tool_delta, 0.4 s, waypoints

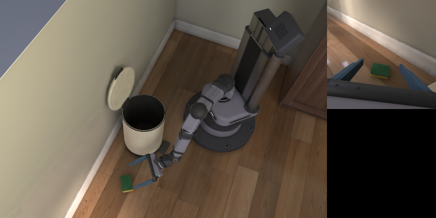R -59 1840 703, -82 53 -22, -26 0 97, 128. Camera 1967, 5 85 53, 100 -6 0

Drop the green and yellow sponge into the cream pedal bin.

R475500515
